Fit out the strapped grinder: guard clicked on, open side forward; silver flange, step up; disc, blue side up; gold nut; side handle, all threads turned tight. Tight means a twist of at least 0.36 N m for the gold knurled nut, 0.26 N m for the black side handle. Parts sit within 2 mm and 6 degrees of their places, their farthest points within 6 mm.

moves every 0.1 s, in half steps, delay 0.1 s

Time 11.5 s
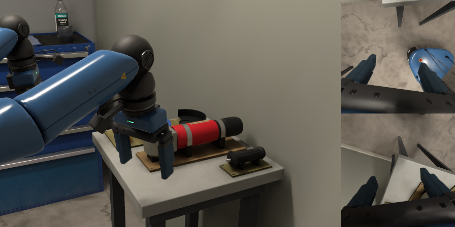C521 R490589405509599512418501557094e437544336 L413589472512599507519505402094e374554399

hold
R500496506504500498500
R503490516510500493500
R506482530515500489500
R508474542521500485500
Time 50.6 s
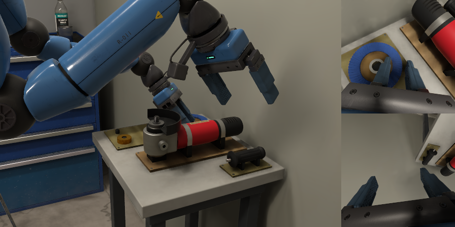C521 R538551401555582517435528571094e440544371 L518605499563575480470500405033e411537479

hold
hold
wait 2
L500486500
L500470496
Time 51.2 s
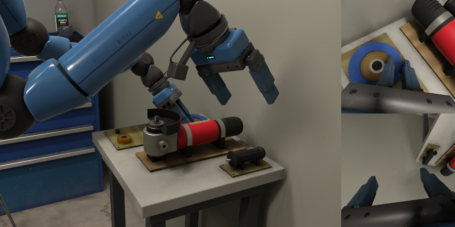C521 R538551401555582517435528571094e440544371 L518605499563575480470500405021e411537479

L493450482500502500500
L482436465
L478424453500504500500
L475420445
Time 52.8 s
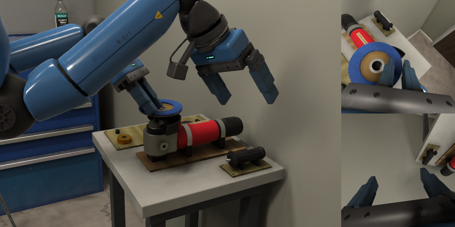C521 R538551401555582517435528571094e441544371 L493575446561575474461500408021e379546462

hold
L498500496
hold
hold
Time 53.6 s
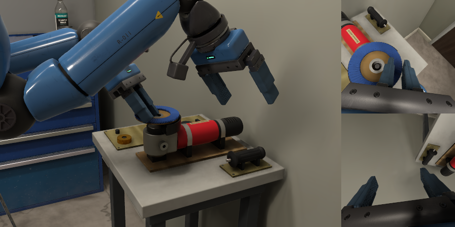C521 R538551401555582517435528571094e440544371 L492578442560575473460499408021e378546462

L498518500
L498516500
L500508500
hold
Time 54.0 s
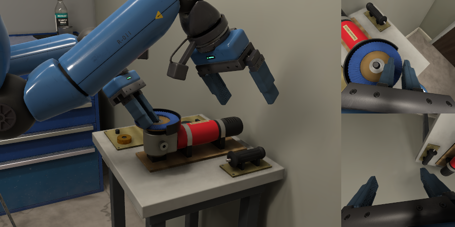C521 R538551401555582517435528571094e440544371 L492581442560575473460499408021e377546462

L500500500500500502500
hold
hold
L500502500500500500510
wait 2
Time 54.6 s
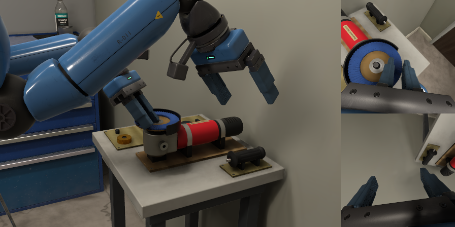C521 R538551401555582517435528571094e440544371 L492581442560576473460499408021e377546462

hold
hold
hold
hold
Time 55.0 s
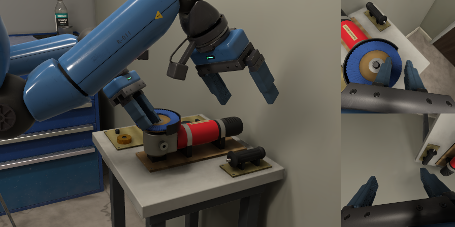C521 R538551401555582517435528571094e440544371 L492582442560576473460499408031e377546462

hold
hold
hold
hold
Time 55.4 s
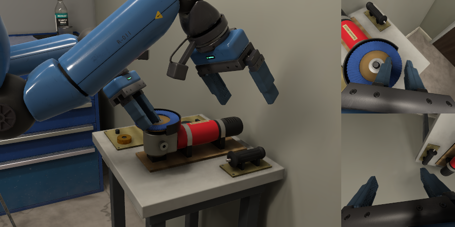C521 R538551401555582517435528571094e440544371 L492582442560576473460499408031e377546462

L500486500
L498472502500500500523
L495470512502500504500
L487478525505500510500
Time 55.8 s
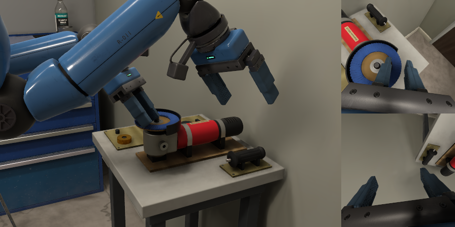C521 R538551401555582517435528571094e440544371 L492579442560576473460499408031e378546462

L474490547509500520500
L461502568511500527500
L458510576514500529500
L458516578516500531500
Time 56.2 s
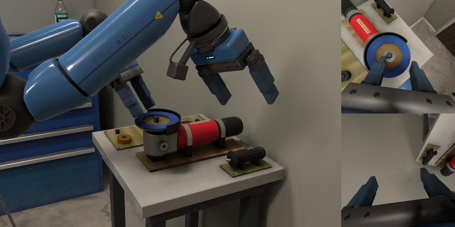C521 R538551401555582517435528571094e441544371 L486576452549585478460499408054e380546462

L461528568516500531500
L465544556514500529500
L469560550514502531500
L470572548516500533500
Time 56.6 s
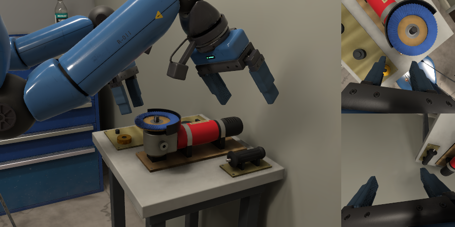C521 R538551401555582517435528571094e440544371 L477583467528595487460499408054e384546464

L476572539516500529500
L480562533513500525500
L483544525509500520500
L489528515507500512500
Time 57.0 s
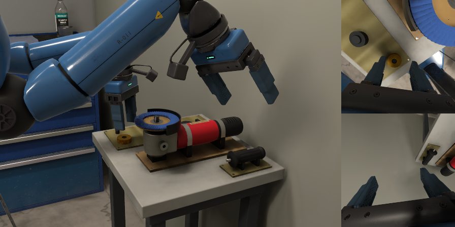C521 R538551401555582517435528571094e440544371 L472598476506600497460500409054e390545465

L494512506
hold
L500500500500500500500
L500500500
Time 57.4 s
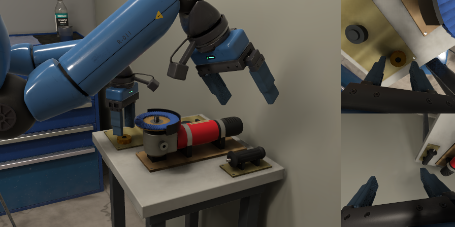C521 R538551401555582517435528571094e440544371 L470602478500600500460500409054e391545465

L500502500
L500514500
L500526500
L500528500
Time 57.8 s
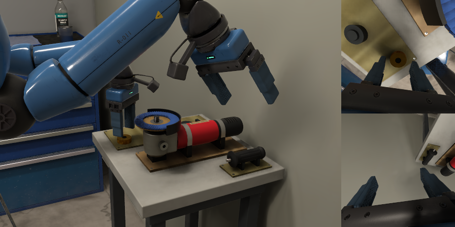C521 R538551401555582517435528571094e440544371 L470603478500600500460500409054e391545465

L500524500
L500514500
hold
hold
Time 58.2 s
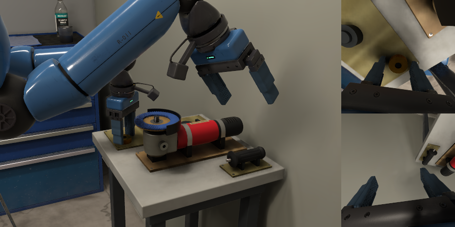C521 R538551401555582517435528571094e440544371 L470608478500600500460500409054e392545465

L498498500500500500460
L498500500500500500460
L500500500500500500460
hold
L500498500500500500460
hold
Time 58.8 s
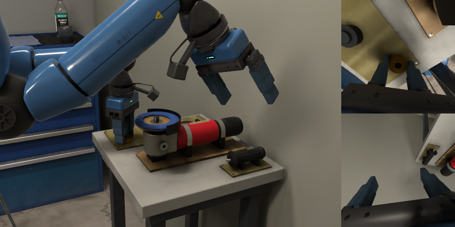C521 R538551401555582517435528571094e440544371 L470608478500600500460500409039e391545465

hold
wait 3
L500486500
L502468498
L510444491500500492500
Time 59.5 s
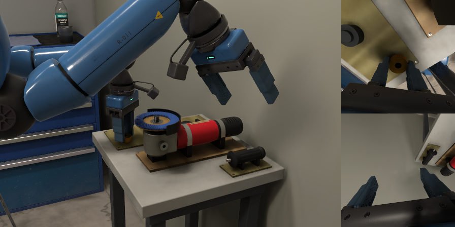C521 R538551401555582517435528571094e440544371 L470606478500600500460500409039e391545465

L519426483499500486500
L525414477501500480500
L531406472501500478500
L536410466499500478500
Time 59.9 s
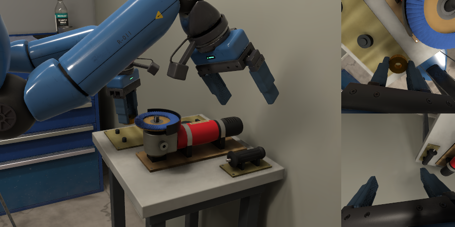C521 R538551401555582517435528571094e441544371 L475589474513599501460506409039e390545464

L544424458499500482500
L551456445500500500500
L557486437499500518500
L553500441499500524500
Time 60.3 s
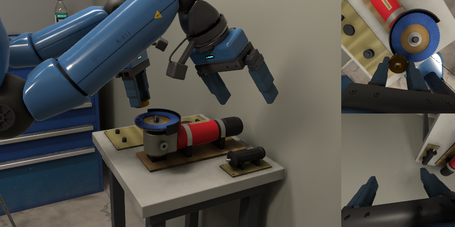C521 R537551401555582517435528571094e440544371 L485576464518598500460508408039e396544463

L541504450499500524500
L526504465499500520500
L515500479499500512500
L506498492
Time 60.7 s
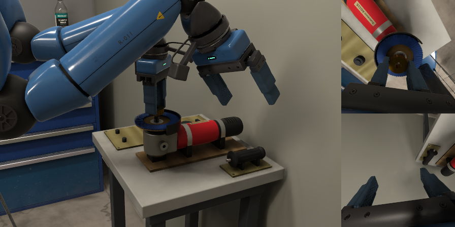C521 R538551401555582517435528571094e441544371 L494577454501600500460500408039e414537460

hold
L498500500500502500500
L500500500
hold
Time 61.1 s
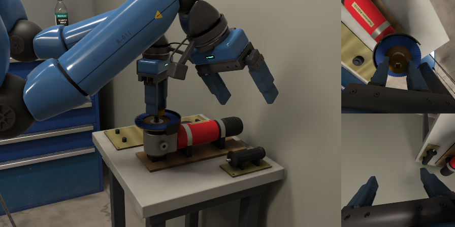C521 R538551402555582517435528571094e440544371 L494577454500600500459500409039e416536459

hold
hold
L498506500
L498514498502500498500
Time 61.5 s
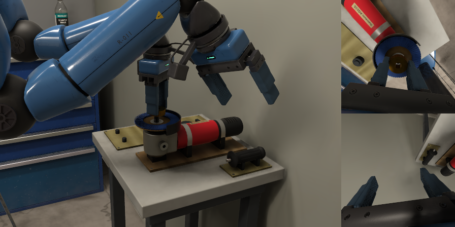C521 R538551401555582517435528571094e440544371 L494577453500600500459500409039e416536459

L498518498
L498516500
L500508500
hold
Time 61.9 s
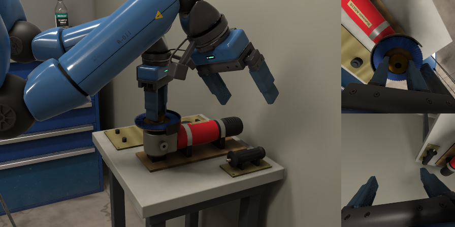C521 R538551401555582517435528571094e440544371 L494580453501600500459501409039e415537459

hold
L500502500500526500500
L500500500500556500500
L500500500502580500500
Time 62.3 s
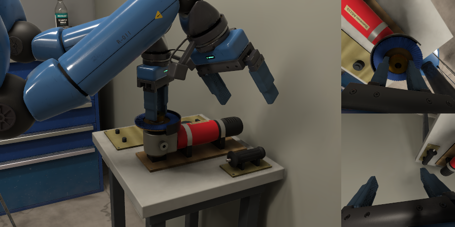C521 R538551401555582517435528571094e440544371 L494580453501600500447501415039e415537459

L500500500502598500500
L500500500502604500500
L500498500502604500500
L500498500502606500500
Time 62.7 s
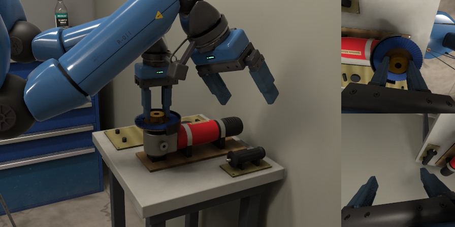C521 R538551401555582517435528571094e440544371 L494581453501600500404501473039e415537459

L500498498502606500500
L500498498502604500500
L500498498502606500500
L500498500502606500500
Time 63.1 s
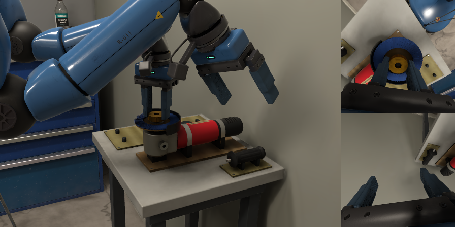C521 R538551402555582517435528571094e441544371 L494581453501600500414501551039e415537459

L500498500502606500500
L498498500504606500500
L498498500504606500500
L498498500504606500500
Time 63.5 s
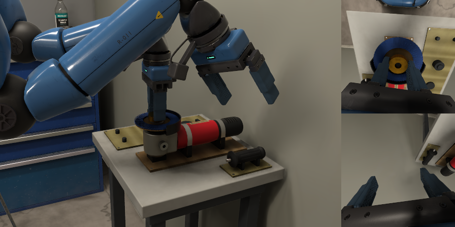C521 R538551401555582517435528571094e441544371 L494581453501600500478501598039e415537459

L498498500504606500500
L498498500504604500500
L498498500504604500500
L498498500504606500500
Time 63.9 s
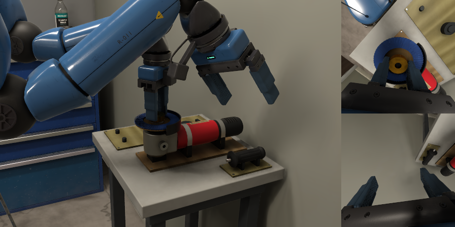C521 R538551401555582517435528571094e441544371 L494581453500600499555500584039e415537459

L500498500504606498500
L500498500504606498500
L500498500502606498500
L500498500502606498500
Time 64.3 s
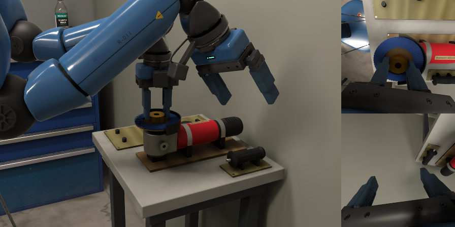C521 R538551401555582517435528571094e440544371 L494581453500600500598500517039e416537459

L500498500502606498500
L500498500500606498500
L500498500500606500500
L500498500502606500500
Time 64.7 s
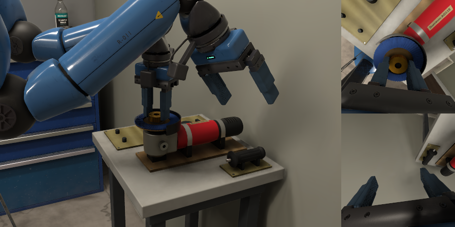C521 R538551401555582517435528571094e440544371 L494581453500600501580500440039e415537459

L500498500500602500500
L500498500500586500500
L500500500500566500510
L500500500500538500508
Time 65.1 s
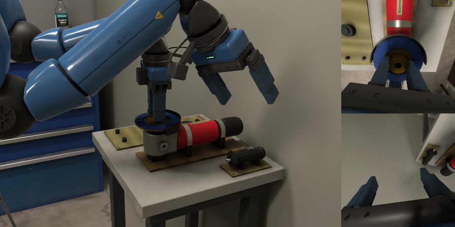C521 R538551401555582517435528571094e440544371 L494581453501600501523500403039e415537459

hold
hold
hold
hold
L500498500500496500500
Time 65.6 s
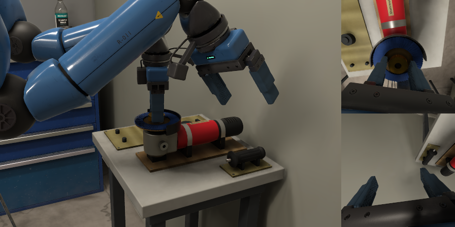C521 R538551401555582517435528571094e440544371 L494581453501600501512500401047e415537459

L498498500500474500500
L498500500500448500500
L500500500500424500500
L500500500500406500500
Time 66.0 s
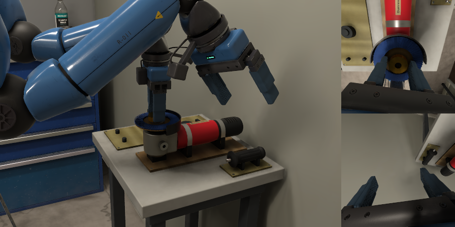C521 R538551401555582517435528571094e440544371 L494581453501600501532500405047e415537459

L500500500500400498500
L500500500500398498500
L500498500498398500500
L500498500498398500500
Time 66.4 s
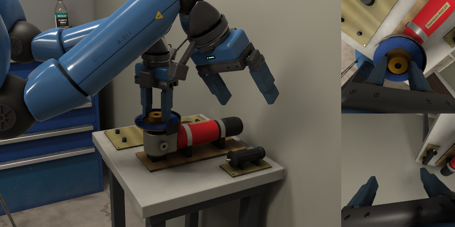C521 R538551401555582517435528571094e440544371 L494581453501600501588500452047e415537459

L498500500500398500500
L498500500500398500500
L500500500500398500500
L500498500500398500500
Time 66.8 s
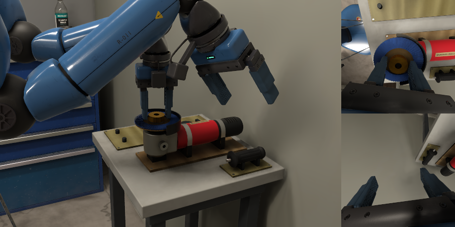C521 R538551401555582517435528571094e440544371 L494581453501600501596499528047e415537459

L500498500500398498500
L500500500500398498500
L500500500498398500500
L500500500498398500500
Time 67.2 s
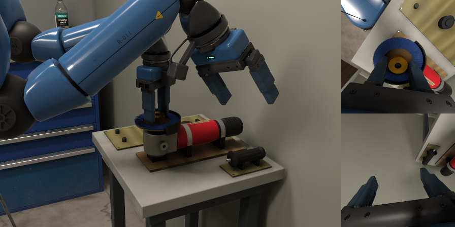C521 R538551401555582517435528571094e440544371 L494581453501600501548499588047e415537459

L500500500500398500500
L498500500500398500500
L500498500500398498500
L500498500500398498500
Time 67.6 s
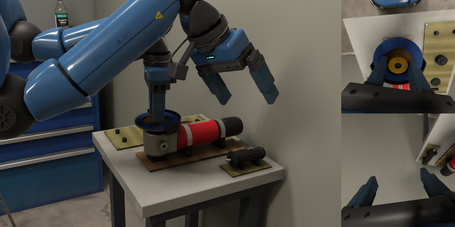C521 R538551401555582517435528571094e440544371 L494581453500600501472499596047e415537459

L500500498498398500500
L498500500498398500500
L500498500500398498500
L500500500500398498500
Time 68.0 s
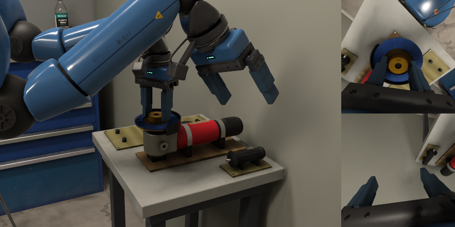C521 R538551401555582517435528571094e440544371 L494581453500600500412500548047e415537459

L500500500500398500500
L498500500498398500500
L500498500498398498500
L500500500500398500500
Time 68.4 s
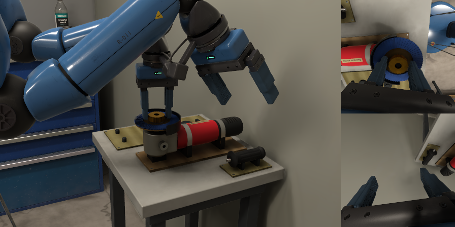C521 R538551401555582517435528571094e440544371 L494581453501600501404501472047e415537459

L500500500500398500500
L500498500500402500500
L498498500500422500500
L500500500500448498500
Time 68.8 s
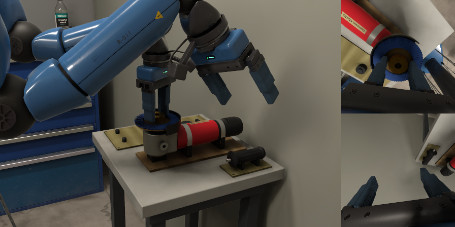C521 R538551401555582517435528571094e440544371 L494581453500600501451501413047e415537459

L500500500500474498500
L500500500500492500500
hold
L500498500500502500460
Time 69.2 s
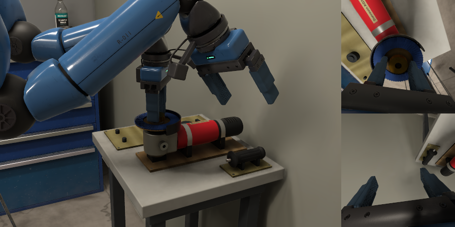C521 R538551401555582517435528571094e440544371 L494581453501600501474501403047e415537459

L500498500500502500460
L498500500500500500460
hold
L498500500500500500490
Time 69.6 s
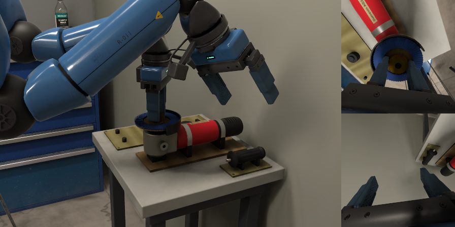C521 R538551401555582517435528571094e440544371 L494581453501600501474501404040e415537459

L498500500500500500490
L498500500500500500490
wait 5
L498500500500526500500
L498500500500554500500
L498500500500576500500
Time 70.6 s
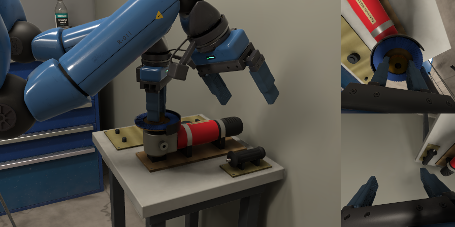C521 R538551401555582517435528571094e440544371 L494581453501600501466501406039e415537459

L498500500502594502500
L500500500502602502500
L500500500502602500500
L500500500502602500500
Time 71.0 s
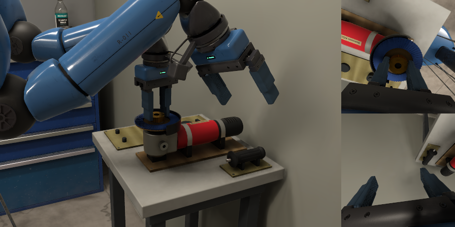C521 R538551401555582517435528571094e440544371 L494581453501600500415501448039e415537459

L500500500502602500500
L500500500502602500500
L500500500502602500500
L500500500502602500500
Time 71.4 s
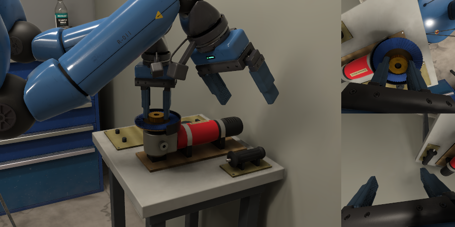C521 R538551401555582517435528571094e440544371 L494581453501600500403501523039e415537459

L500500500502602500500
L500500500502604500500
L500500500502604500500
L500500500502602500500
